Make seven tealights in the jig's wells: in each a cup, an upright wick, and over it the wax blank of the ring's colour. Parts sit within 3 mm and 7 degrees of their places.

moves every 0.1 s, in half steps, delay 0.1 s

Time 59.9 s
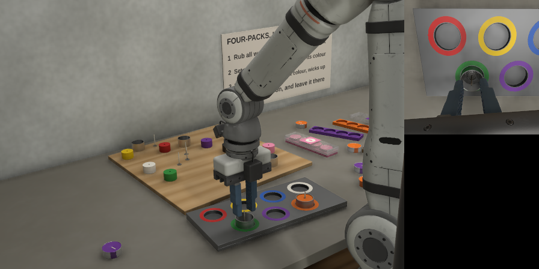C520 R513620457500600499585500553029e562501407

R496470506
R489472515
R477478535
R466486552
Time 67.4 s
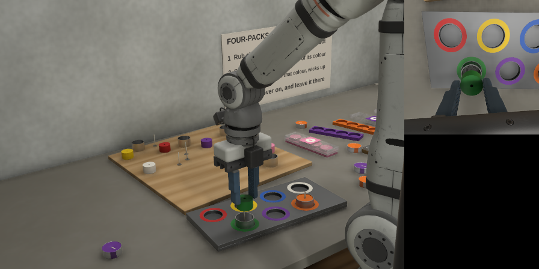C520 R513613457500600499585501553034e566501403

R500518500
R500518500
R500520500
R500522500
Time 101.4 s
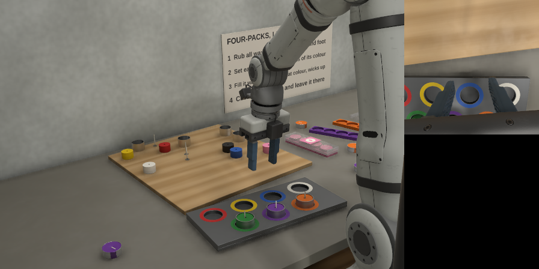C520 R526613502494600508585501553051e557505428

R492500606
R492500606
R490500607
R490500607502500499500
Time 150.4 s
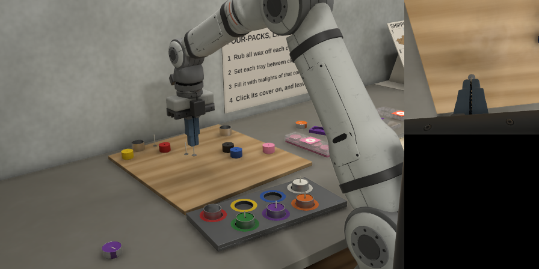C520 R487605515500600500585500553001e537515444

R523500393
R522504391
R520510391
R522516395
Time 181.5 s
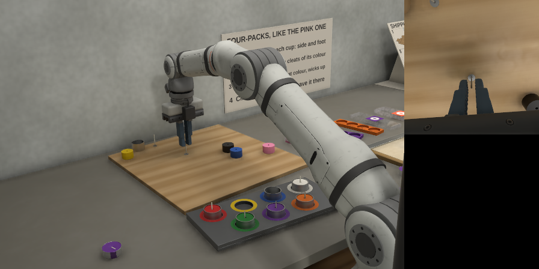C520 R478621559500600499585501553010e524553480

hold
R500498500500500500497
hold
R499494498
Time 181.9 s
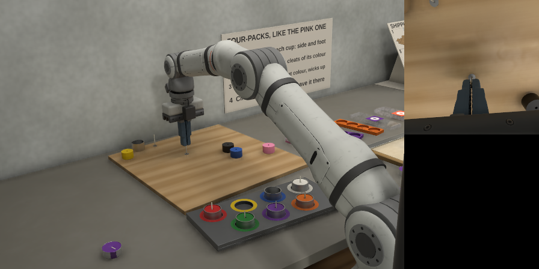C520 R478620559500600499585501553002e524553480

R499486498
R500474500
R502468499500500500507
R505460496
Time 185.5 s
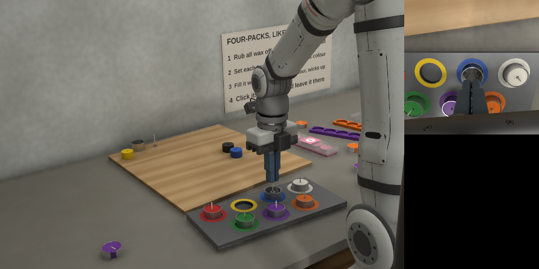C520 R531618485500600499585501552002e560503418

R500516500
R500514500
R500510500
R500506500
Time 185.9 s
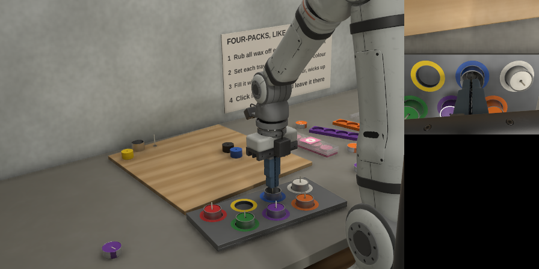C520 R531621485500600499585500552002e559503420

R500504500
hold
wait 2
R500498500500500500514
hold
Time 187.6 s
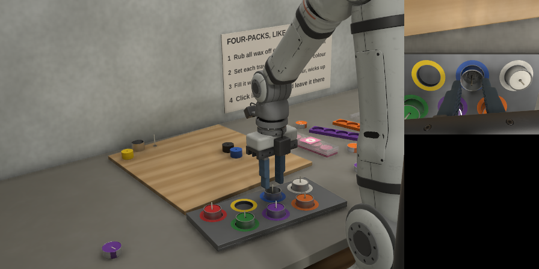C520 R531619485500600499585500552035e560503419

R495472519
R490480540
R483488562
R478494588
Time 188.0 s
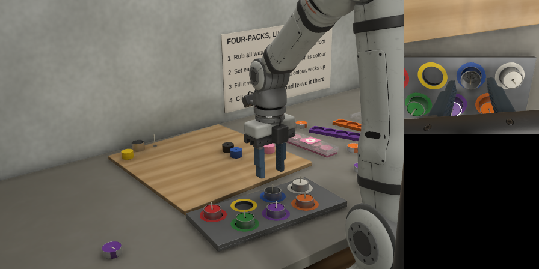C520 R530613491500600499585501553047e559503422

R475498602
R474500611
R471500614
R471500614
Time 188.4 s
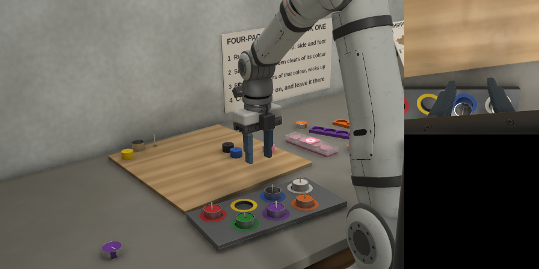C520 R525613509500600499585501553047e554507435

R471502614
R473504613503498501500
R474506609
R476510593
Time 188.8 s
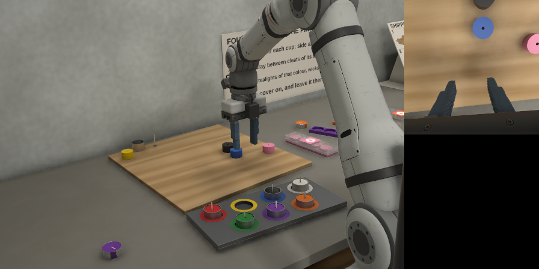C520 R519613533500600499585501553047e548517454

R480512574
R487512550
R494512528
R498508511
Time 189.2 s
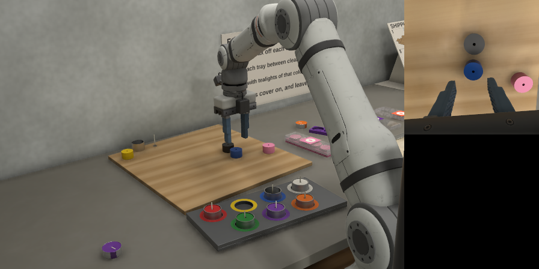C520 R515615549499600499585501553047e545527466

R499506503
hold
hold
hold
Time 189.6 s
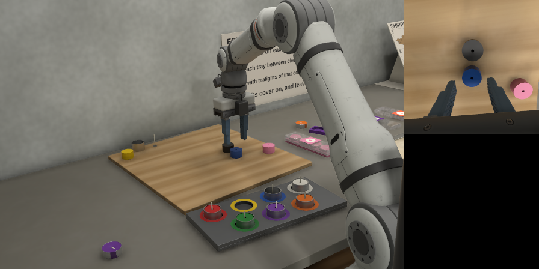C520 R514617550499600500585501553047e544528468

R500508500500500500495
R500516500
R500522500
R502522499
R502522499
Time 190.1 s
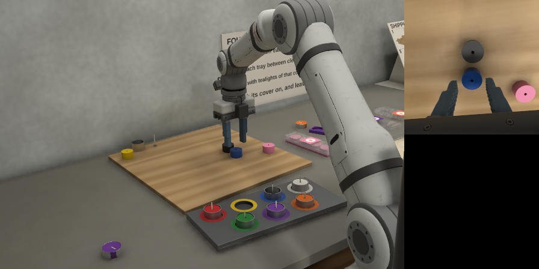C520 R514620550499600500585501553042e544529469

R500520500
R499514498
R500508500
R500504500
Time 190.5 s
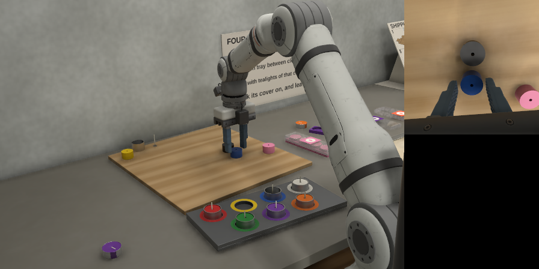C520 R514624550499600500585501553042e544530470

hold
hold
hold
R500498500500502500497
hold
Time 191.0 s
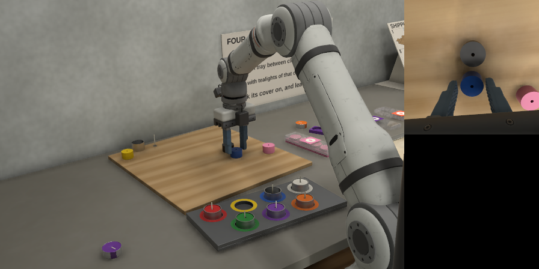C520 R514624550499600500585501553042e544530470

R500500500500500500500
R500500500500498500497
hold
R500498500500500500497
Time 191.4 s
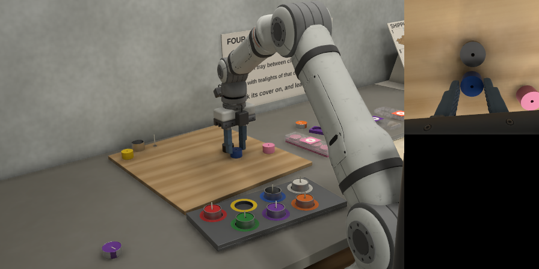C520 R514624550499600500585501553034e544530470

hold
R500500500500500500497
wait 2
R502496499
R502490499
R500480500
R500470500
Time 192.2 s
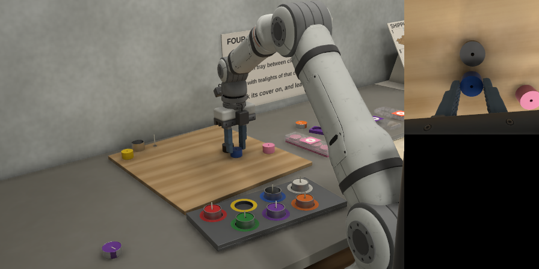C520 R514623550499600500585501553034e544530470

R501464497
R502458493
R504456481
R508458465
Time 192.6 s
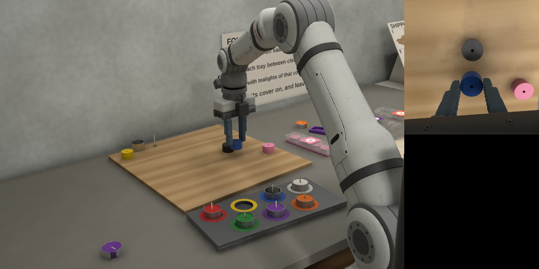C520 R515615549499600500585501553034e545527466

R514466443
R520472424
R522482408
R524490401
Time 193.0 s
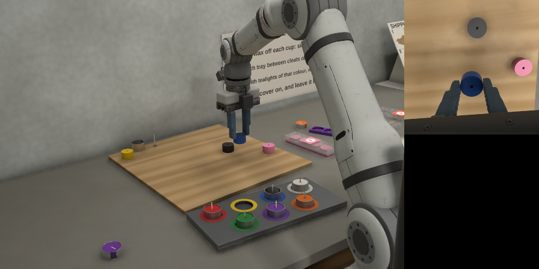C520 R517609539499600500585501553034e547519457

R526498400
R526500400
R526500400
R525500398
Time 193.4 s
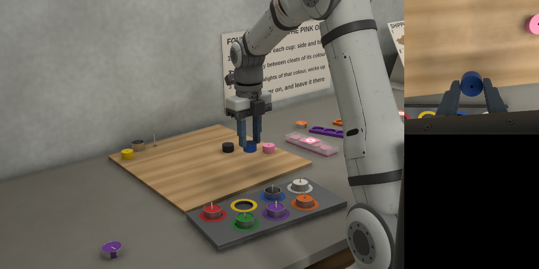C520 R523608519499600500585500553034e553510441

R526502400
R524504403
R522508412
R518514424
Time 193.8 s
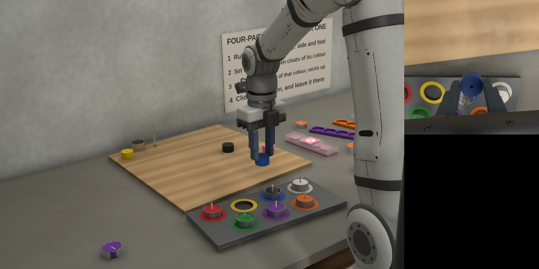C520 R528609498499600500585500553034e558504424

R513516446
R509514467
R504512483
R502508493
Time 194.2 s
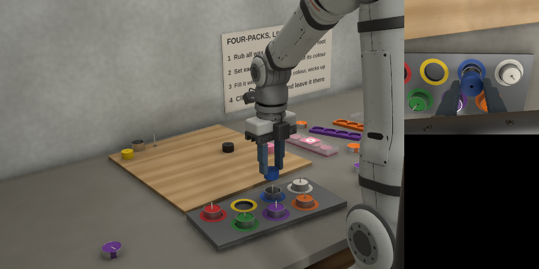C520 R531612486499600500585500553034e562502415

R499506498
R500502500
hold
hold
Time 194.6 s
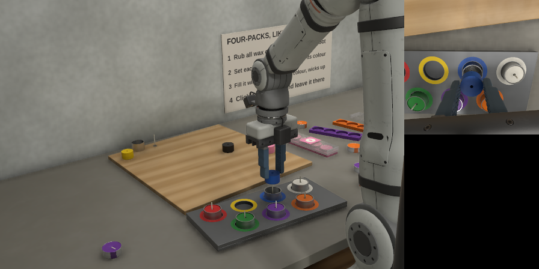C520 R531613485500600500585501553034e561502415

R501506502
R501512502
R500518500
R500518500
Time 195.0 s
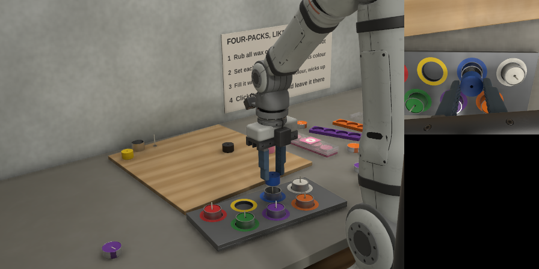C520 R531615485499600500585501553034e561502416

R500520500
R501520502
R502520499
R502518499500502500500
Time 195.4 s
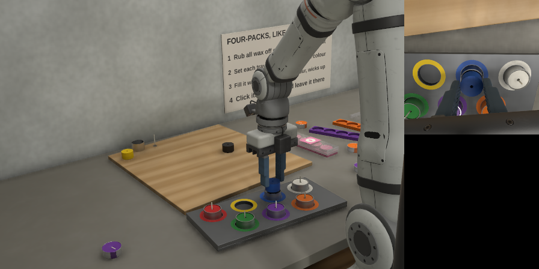C520 R531619485500600500585501553034e560503419

R500516500
R500514500
R500510500
R500506500
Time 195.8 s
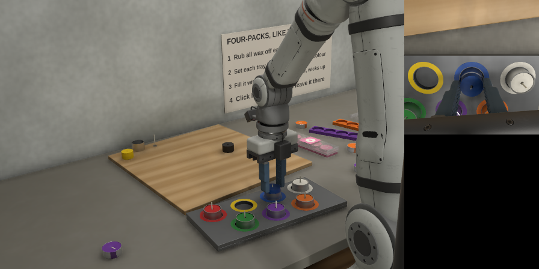C520 R532623485500600500585501552034e559503421

hold
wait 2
R500500500500500500510
hold
hold
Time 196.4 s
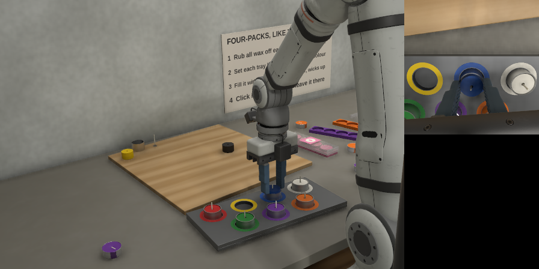C520 R532623485500600500585500552034e559503421

hold
hold
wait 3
R500494500500500500507
R500486500
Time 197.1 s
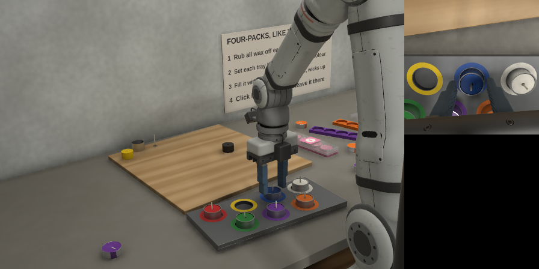C520 R532623485500600500585501552044e559503422

R500476500
R498470501
R493468505
R486468514503500501500
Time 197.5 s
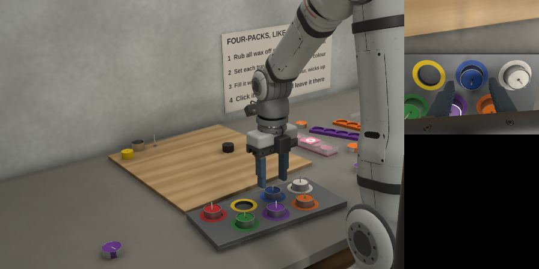C520 R531618485500600500585501552051e560503419

R469472531505500502500
R453480546508500503500
R437490563508500505500
R426496576512498508500
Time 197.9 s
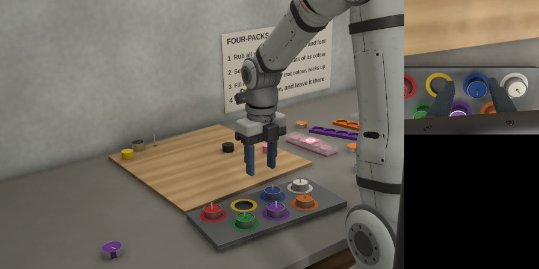C520 R524613492498600504585500552051e559503420

R420500581512498508500
R418500581512500508500
R417500584514500508500
R417500584514500509500
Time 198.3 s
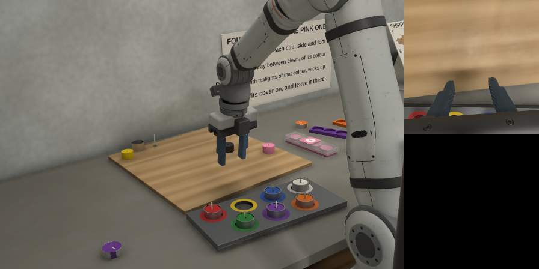C520 R507613509492599511585500553051e551507431

R417500584514500509500
R417500584514500509500
R417500584514500508500
R417500584514500508500
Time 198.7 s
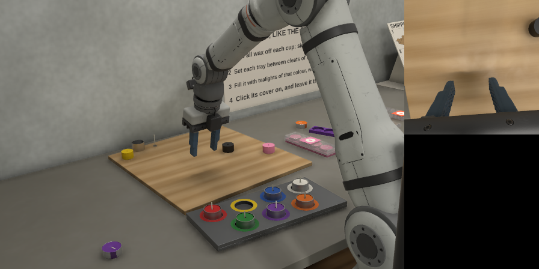C520 R490613526487597521585500553051e542513443

R417500584514500509500
R417500584514500509500
R417498586514500509500
R417500586514500508500
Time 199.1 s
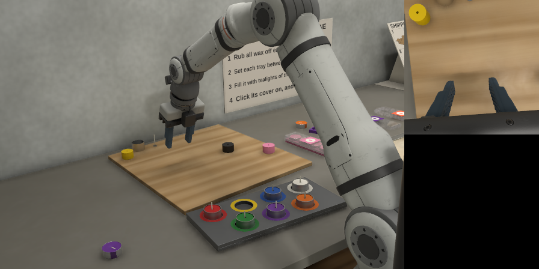C520 R472613543482594529585500553051e533522454

R417500584514500508500
R417500584514500509500
R419500583514500509500
R423502579512500508500
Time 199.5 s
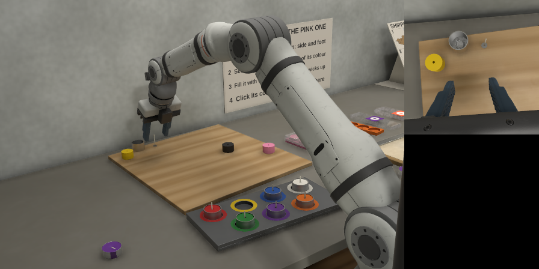C520 R455613560476590537585500553051e523535464

R432506569511498506500
R446508555511498506500
R465508537
R480508521
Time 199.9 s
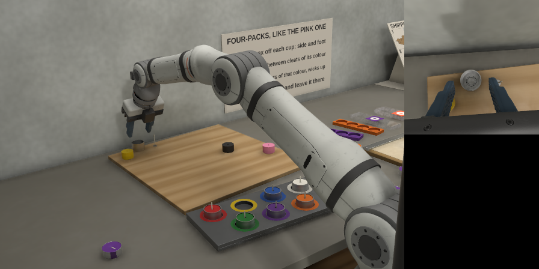C520 R442614573472586543584500554051e515553474

R493506509503500501500
R499504503
hold
hold
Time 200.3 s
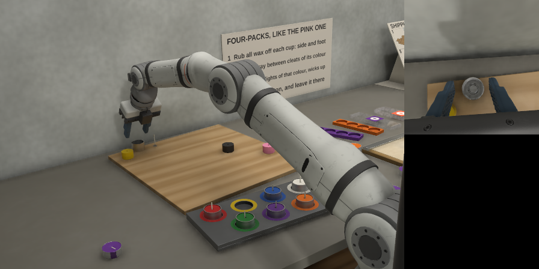C520 R440615575472585544584500554051e513558475

hold
R500498500
R500500500500500500497
R500508500
R500516500
R500524500
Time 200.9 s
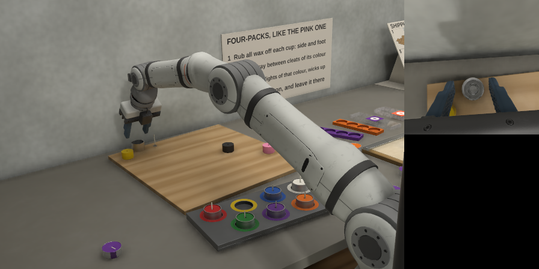C520 R440616575472585544584500554048e513558475

R500526500
R502524499501502502500
R502520499
R500514500
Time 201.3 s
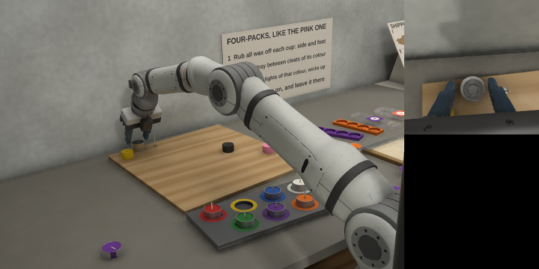C520 R440621575472585545585500553048e512559476

R500512500
hold
hold
hold
